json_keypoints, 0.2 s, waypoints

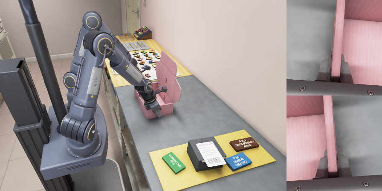R 469 -64 21, 41 0 -91, -1 -100 0, 10. L 471 176 22, 42 -1 -91, -1 -100 0, 10. Base. Camera 135 -818 708, 25 79 -56, 95 -31 0
{"right": {"points": [420.7, -63.7, 130.8, 469.4, -48.8, 21.1, 469.2, -78.5, 21.0]}, "left": {"points": [421.3, 177.0, 131.2, 470.9, 161.5, 22.1, 471.3, 191.1, 22.0]}, "base": [0.0, 0.0, 0.000]}

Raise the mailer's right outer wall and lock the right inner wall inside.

{"right": {"points": [417.0, -65.1, 110.9, 469.6, -50.0, 3.2, 469.7, -79.1, 3.1]}, "left": {"points": [416.5, 178.8, 117.8, 469.8, 163.5, 10.4, 470.1, 192.6, 10.4]}, "base": [-0.1, 0.0, 0.000]}
